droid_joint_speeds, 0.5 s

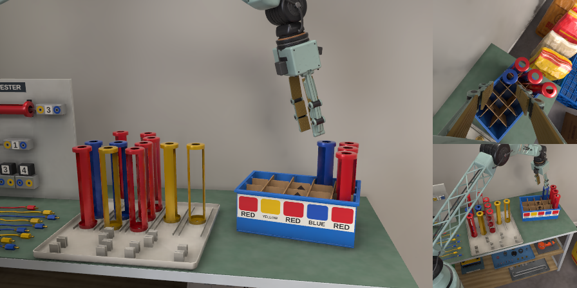R joints -1 55 62 -3 48 11, 1118 8 1103, 26 -4 -96, -14 -99 0, 69. Torso joints 239. Base. Camera 374 -948 1311, 41 89 -22, 91 -42 -1

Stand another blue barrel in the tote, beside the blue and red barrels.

[-0.11, -0.29, 0.64, 0.00, -0.30, -0.06, 0.61, 0.000, 0.000, 0.000, 0.000]
